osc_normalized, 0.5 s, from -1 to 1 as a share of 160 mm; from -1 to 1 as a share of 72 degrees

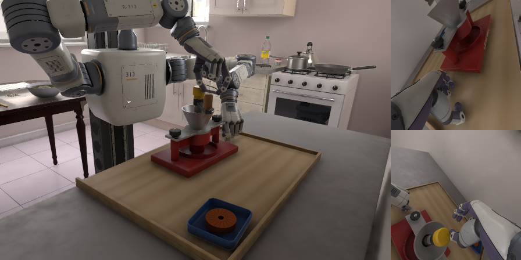R 501 -28 1063, 1 0 -100, 87 50 1, 28, tips 14 32 122, 24 75 125, 6 75 125, -10 40 63, -22 40 57. L 426 157 838, 1 -1 -100, -76 65 -1, 23, tips 17 -20 106, 16 -74 107, 6 -44 74, -10 -40 66, -22 -39 60. Base. Camera 1004 -589 1210, -66 67 -34, 70 71 3

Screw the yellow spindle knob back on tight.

[-0.147, 0.037, -0.003, 0.000, 0.000, 0.000, 0.05, 0.018, -0.050, 0.006, 0.000, 0.000, 0.000, 0.000, 0.000, 0.000, 0.000, 0.000, 0.000, 0.000, 0.000, 0.000, 0.000, 0.000, 0.000, 0.000, 0.000, 0.000, 0.48, 0.000, 0.000, 0.000, 0.000, 0.000, 0.000, 0.000, 0.000, 0.000, 0.000, 0.000, 0.000, 0.000, 0.000, 0.000, 0.000, 0.000, 0.000]
